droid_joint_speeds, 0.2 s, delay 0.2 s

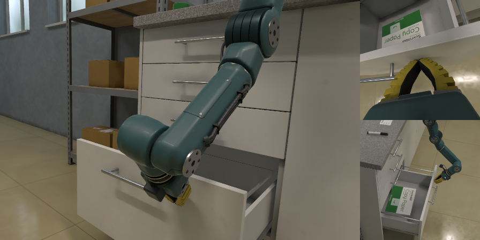R joints -85 -40 49 42 -14 -93 -4, 116 18 381, 18 -66 -73, -98 -12 -14, 0. Torso joints 58. Camera -198 435 640, 60 -78 -14, -79 -62 6

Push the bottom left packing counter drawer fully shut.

[0.67, -0.29, 0.00, 0.14, -0.21, 0.18, -0.41, 1.00, 0.000]
